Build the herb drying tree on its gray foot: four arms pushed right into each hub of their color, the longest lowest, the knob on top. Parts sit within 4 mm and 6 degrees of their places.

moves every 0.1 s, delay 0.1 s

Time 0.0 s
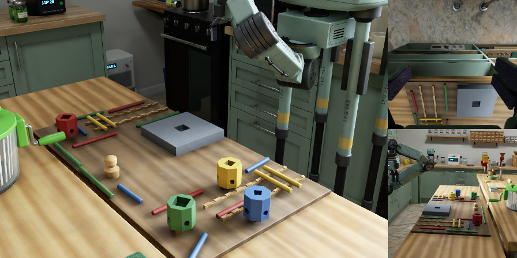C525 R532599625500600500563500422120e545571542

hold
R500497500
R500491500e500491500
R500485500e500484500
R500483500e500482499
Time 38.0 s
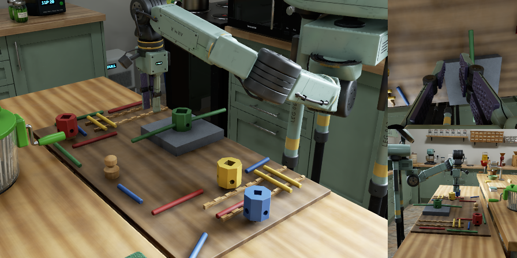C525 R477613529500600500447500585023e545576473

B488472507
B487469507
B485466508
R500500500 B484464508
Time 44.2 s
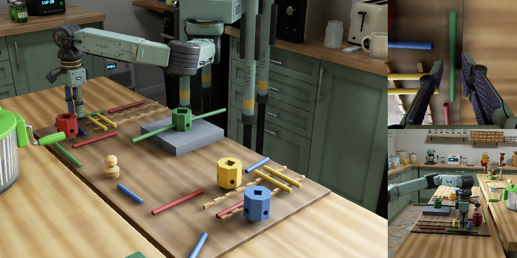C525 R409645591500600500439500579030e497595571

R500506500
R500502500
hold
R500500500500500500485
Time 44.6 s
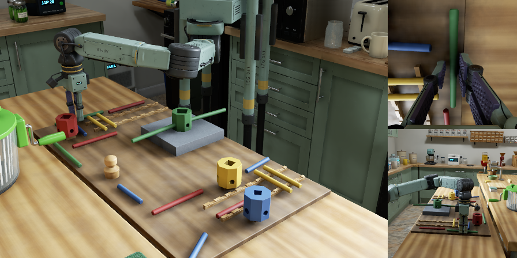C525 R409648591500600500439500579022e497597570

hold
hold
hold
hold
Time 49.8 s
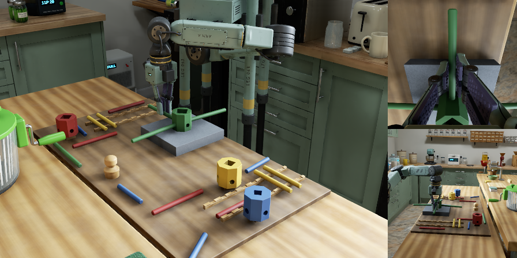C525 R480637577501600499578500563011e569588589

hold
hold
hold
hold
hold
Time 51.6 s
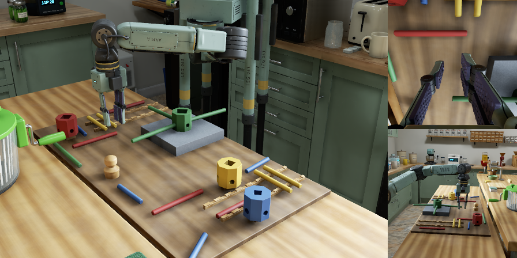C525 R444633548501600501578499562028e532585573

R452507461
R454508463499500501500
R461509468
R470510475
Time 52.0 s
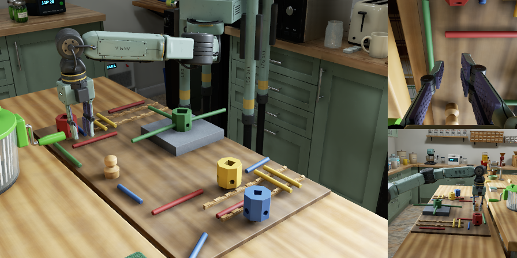C525 R424635532501600501578499562028e507588571

R482512484
R492512493
R499508497
hold
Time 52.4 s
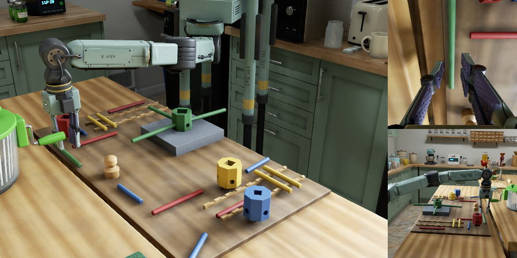C525 R418640527500600500578499562028e495591572

hold
hold
R499507500
R499513500500501500500
R500517500
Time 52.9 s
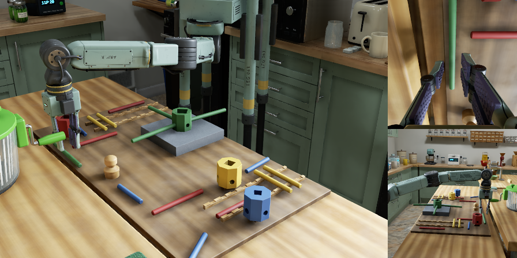C525 R418641527500600500578500562028e495592572

R500515500500500500494
R500511500
R500506500
R500502499
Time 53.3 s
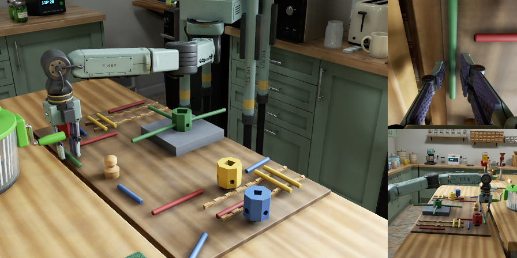C525 R417647527500600500579500562023e496595571

hold
hold
R500500500500500500485
hold
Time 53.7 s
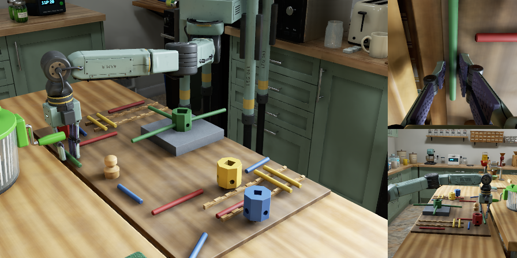C525 R417648526500600500579500562022e496595571

hold
hold
hold
hold
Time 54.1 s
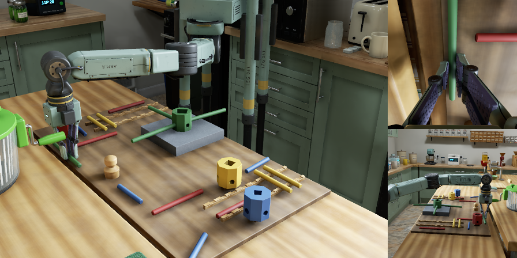C525 R417648526500600500579500562011e496595571

hold
hold
R500488500
R503477500500499500500
R514472500500494500500
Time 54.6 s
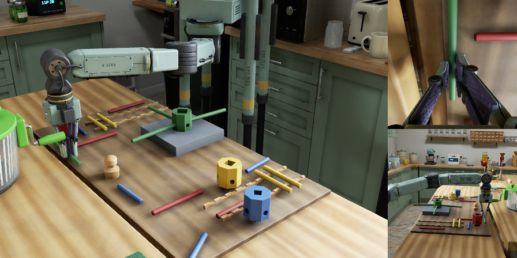C525 R418643526500600500578500562011e495593571

R528476499500486500500
R543480497500473501500
R552484497501461500500
R552487497501455500500
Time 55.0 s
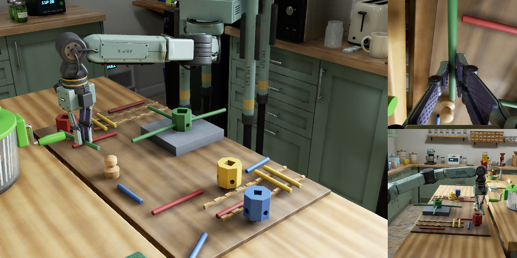C525 R431635526499600499558501581011e506588571

R549488498501453500500
R546490498501452500500
R544491498501452500500
R541492498501452499500
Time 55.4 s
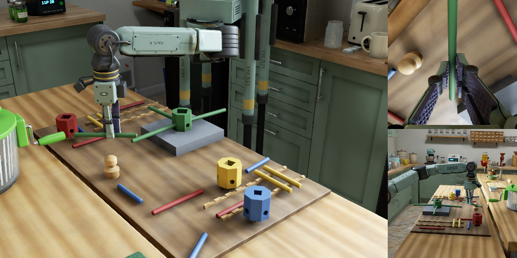C525 R453630524499600500486500599011e529582573

R540493499501452499500
R540493499501452500500
R540493500500453500500
R540493502500453500500
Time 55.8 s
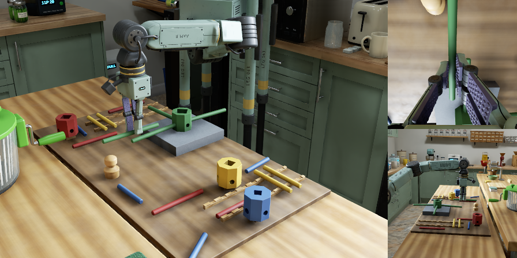C525 R468627524499600500432499573011e539579577

R540493503501453500500e530497513
R541494505501453500500e531500514
R542495507501453500500e530495518
R544495511501453499500e534498521
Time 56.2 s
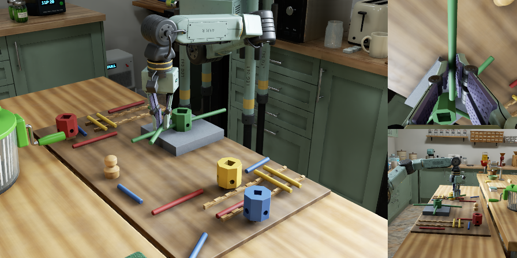C525 R487625526499600500400499505011e555575585

R547496516501453499500e537500524
R548502521501457500500e539499530
R546507524500462500500e540507530
R533516519500476499500e531516520
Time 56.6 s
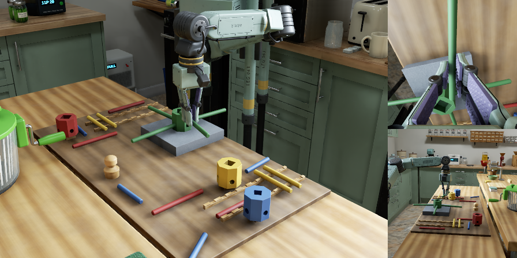C525 R505625533499600500413499450011e568575594

R520526511501489499500
R509530505
R502524502
R500515500500500500500
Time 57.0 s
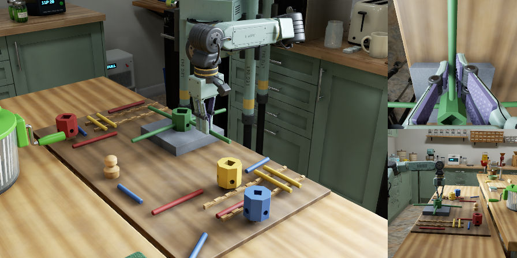C525 R513634537500600500422500437011e577581600

R500507500
hold
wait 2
R499500500
R497499502
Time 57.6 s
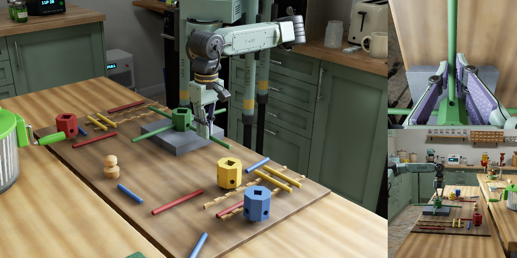C525 R513637537500600500422500437011e578583600

R496499504
R497499504
R497500504
R497500504
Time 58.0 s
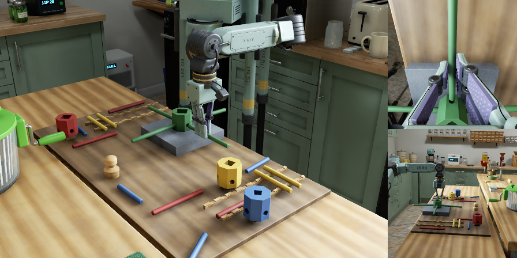C525 R512637539500600500422500437011e578582600

R496500504
R497500504
R497500504
R497500504
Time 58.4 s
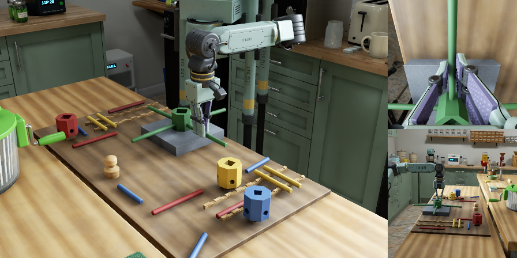C525 R510637540500600500422500437011e578582600

R496500504
R496500504
R496500505
R497500505
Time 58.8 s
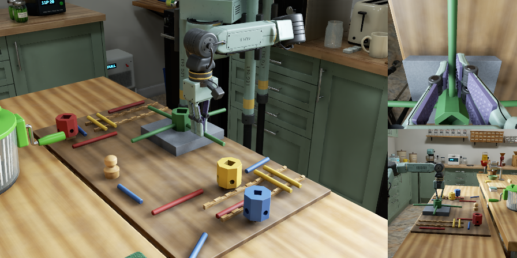C525 R509637542500600500422500437011e578582600

R497500504
R497500504
R497500503
hold
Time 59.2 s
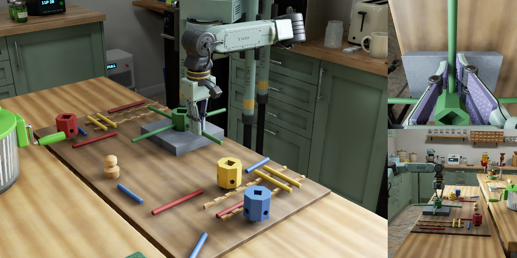C525 R507637544500600500422500437011e578581600

hold
R500500500500500500512
hold
hold
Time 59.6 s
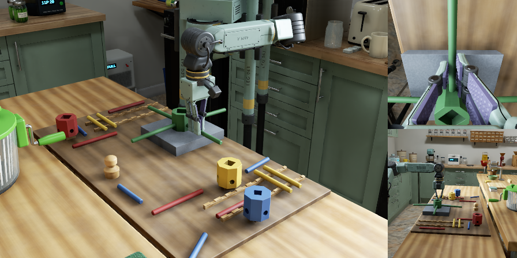C525 R507637544500600500422500437016e578581600

hold
hold
hold
R499489500
R496480498500500500505
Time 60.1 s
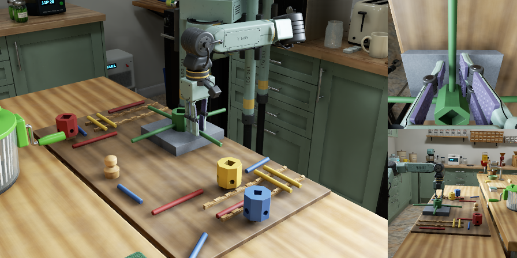C525 R507637544500600500422500437023e578581600

R482479492500503500500
R466486486500506500517
R451492491500509500500
R442495502500512500519
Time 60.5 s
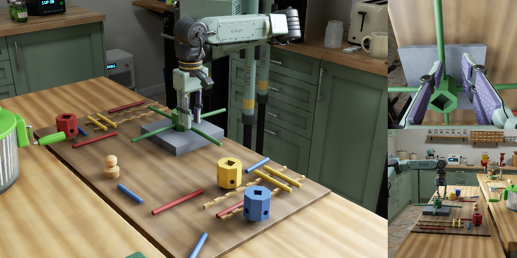C525 R497629540500600500419500442038e568577593

R438495511500514500500
R436496515499516500521
R437497516499517501500e458501477
R438496515500517501515
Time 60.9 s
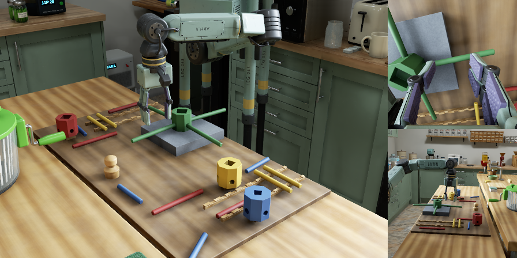C525 R475628544500600500410500457059e555576585

R436496513500518501500
R435496513500518500500
R438496512500517500500
R438496512499516501500
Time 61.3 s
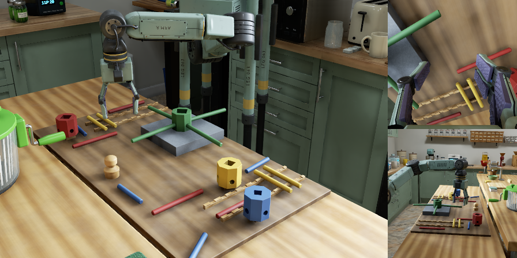C525 R448626550500600501402500482074e534576577

R437498512499514501500
R438499512500513501500
R445501510500510501500
R456504508499507501500
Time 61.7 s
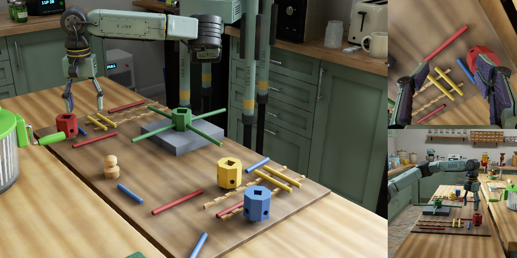C525 R422625556500600501400500503074e509577574

R474508505499504501500
R488511502
R498508499
hold
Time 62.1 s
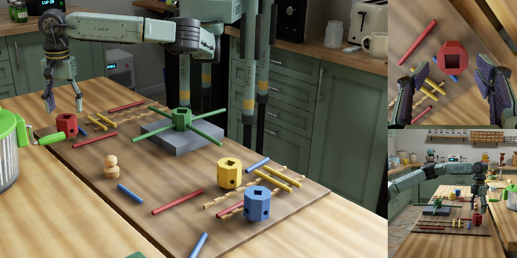C525 R409628558500600500401500510074e497579575

hold
hold
R501504500
R501508500
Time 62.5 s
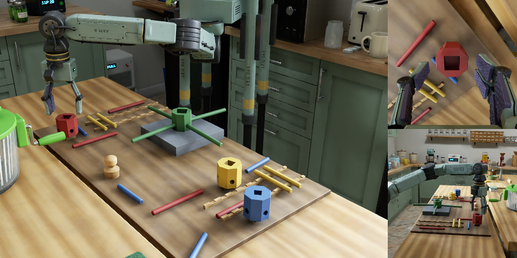C525 R409629558499600500401499510074e498579575

R501513500
R500516499
R500518499
R500516500500499500492
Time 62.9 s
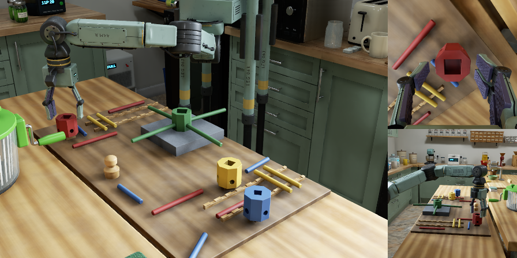C525 R410633558499600500400499510074e498581574

R500510500
R500506500500500500500
hold
hold
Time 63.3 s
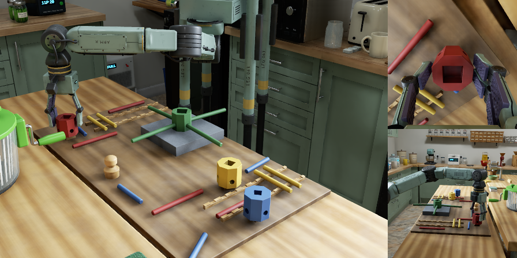C525 R409638558500600500400500509066e499583573

R500500500500500500481
hold
hold
hold
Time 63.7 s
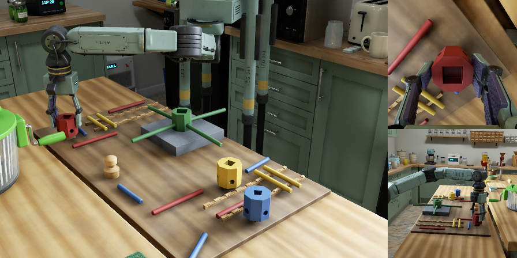C525 R409638558500600500400500509056e499584573

hold
hold
hold
hold
R501489500
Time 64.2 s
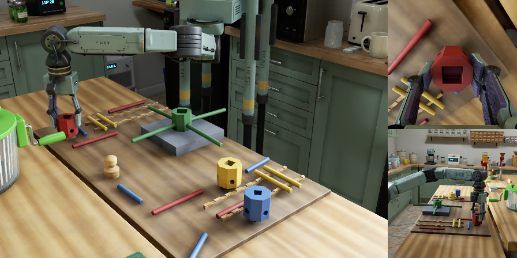C525 R409638558500600500400500509055e499584573

R503479500
R516474500500503500500
R532477501500506500500
R548480500500510500500e545493498
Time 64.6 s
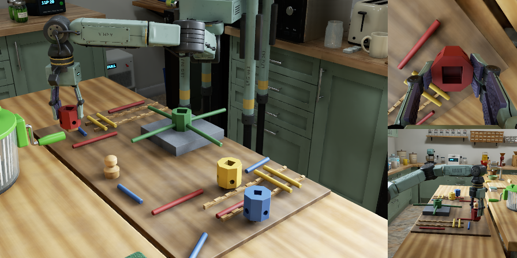C525 R414631558500600500401500512055e501580574

R557481501500514500500
R562482501501517499500
R562482501501518499500
R563483501501520499500
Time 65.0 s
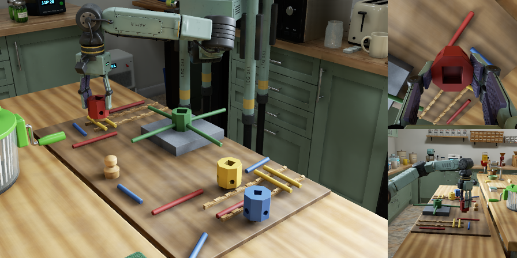C525 R441622558499600500406499535055e529577575

R563484501501521499500
R563484501501521499500
R563485501500520499500
R563486501500519499500
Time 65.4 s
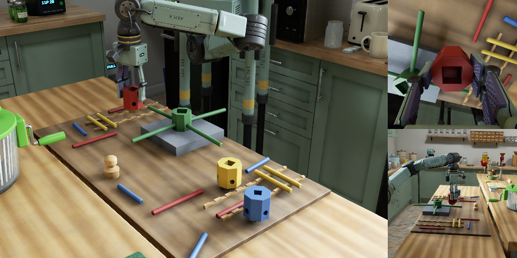C525 R463616558499600500419499558055e546578579

R563488501501518499500e549499529
R559492501501515500500e544500530
R551497501500511500500e537499529
R534506501500506499500e525497523
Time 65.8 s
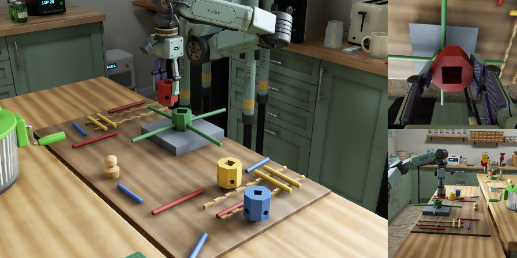C525 R491612559499600500435499576055e570580593

R519512500501503499500e515497515
R507511500
R502505499
hold
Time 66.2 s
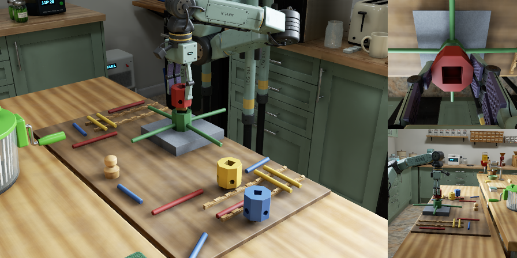C525 R496616559500600501437499578055e574579597

R499500500
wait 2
R500501500
R500502500
R500504500
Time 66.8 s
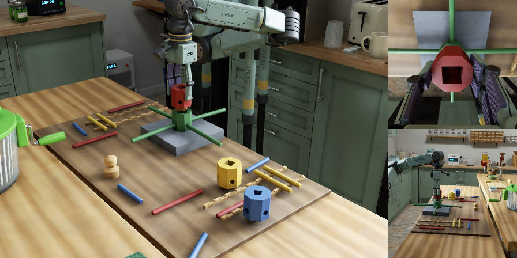C525 R495616559500600501437499578055e574579597

R500505500
R500505500
R500505500
R500505500
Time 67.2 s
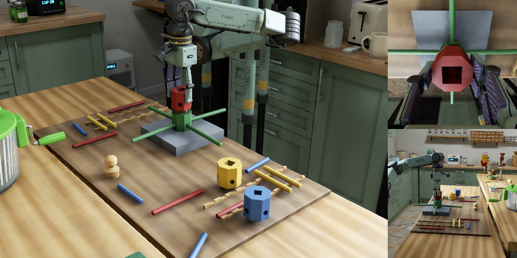C525 R495618559500600501437499578055e574580597

R500505500
R500505500
R500505500
R500504500
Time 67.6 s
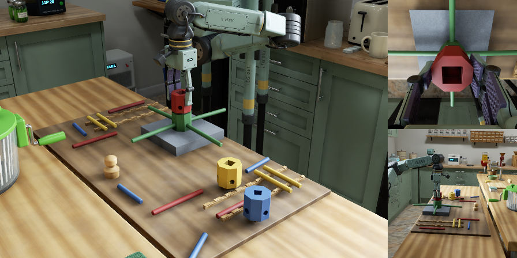C525 R495620559500600501437499578055e574581597

hold
hold
R500501500500500500512
hold
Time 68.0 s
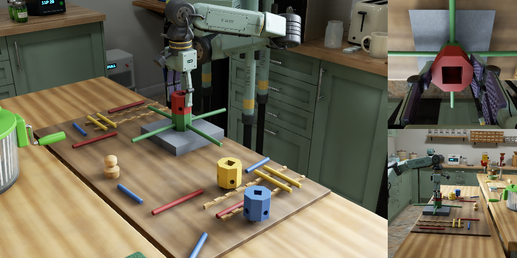C525 R495621559500600500437500578055e575582597

hold
hold
hold
hold
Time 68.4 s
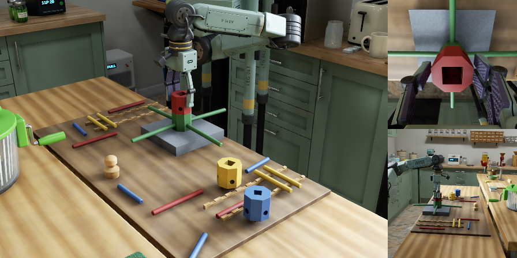C525 R495621559500600500437500578067e575582597

R500490500
R499479500
R496471500
R490470499500500500491
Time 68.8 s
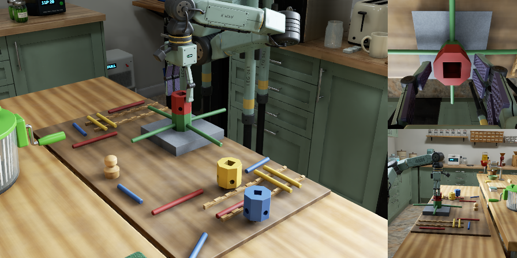C525 R495614559500600500437499578067e573578597

R475480498
R461496497500500500480
R451511496
R447519496500500500481
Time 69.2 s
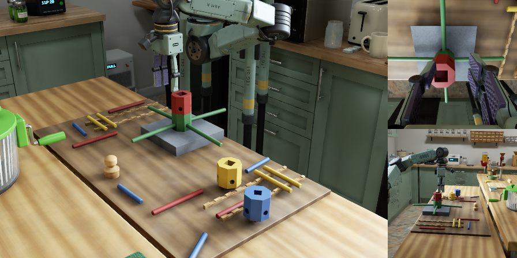C525 R483610558500600500437499578048e565574593

R446524496
R447527496499500500487
R448529496
R449530496
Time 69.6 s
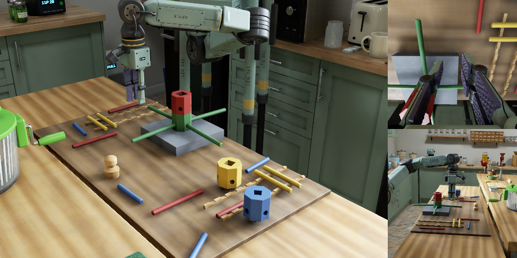C525 R461620556501600500437500578030e548574582

R449531495
R453531496
R460529497
R468526498
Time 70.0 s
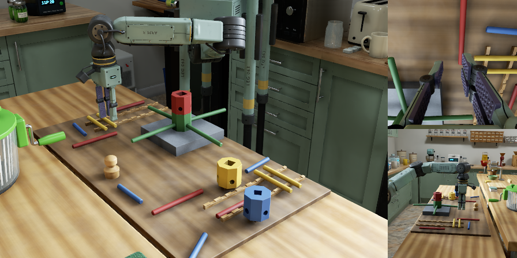C525 R440633555501600500437500578030e530578575

R482520498
R493514499
R499508500
hold
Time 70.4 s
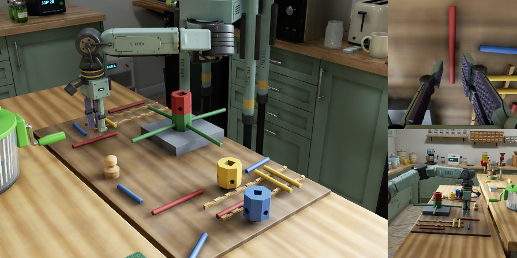C525 R434640554500600500437500578030e522582572

hold
hold
R501506499
R501513499
R500517499
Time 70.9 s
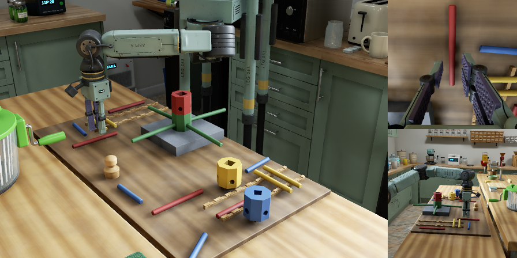C525 R434642554500600500437500578030e522583572

R500516499500500500492
R500510500
R500505500
R500502500
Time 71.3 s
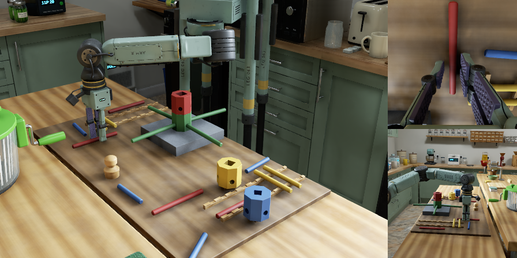C525 R434647554500600500437500578023e523586571

hold
R500500500500500500485
hold
hold
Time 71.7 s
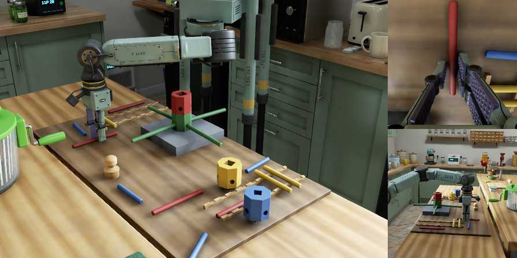C525 R434648554500600500437500578015e523586571

hold
hold
hold
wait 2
R500491500
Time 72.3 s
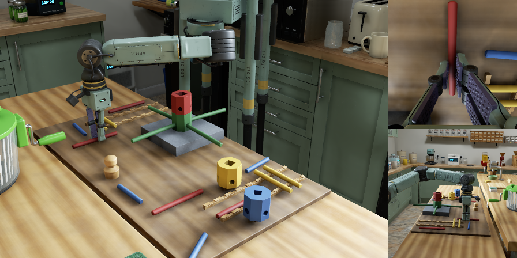C525 R434648554500600500437500578011e523586571

R502482501500501500500
R512476502500505500500
R523475504500511500500
R536473507501521500500
